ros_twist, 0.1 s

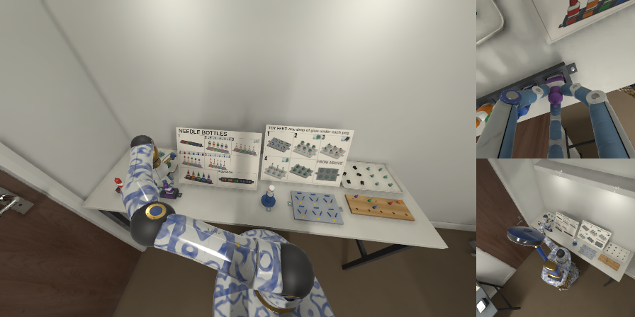R 505 387 869, -2 0 -100, -95 -31 1, 21, tips 0 -19 146, 16 8 147, -15 9 146. Base. Camera 18 135 1507, 67 -14 -73, -20 -98 0

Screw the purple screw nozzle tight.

twist: {linear: {x: 0.000, y: 0.000, z: 0.000}, angular: {x: 0.00, y: 0.00, z: 0.00}}
gripper: {position: 0.025}
thumb: {thumb_x: 0.000, thumb_y: 0.000, thumb_z: 0.000}
index: {index_x: 0.015, index_y: 0.009, index_z: 0.001}
middle: {middle_x: 0.000, middle_y: 0.000, middle_z: 0.000}
cmd_vel: {linear: {x: 0.000, y: 0.000}, angular: {z: 0.00}}
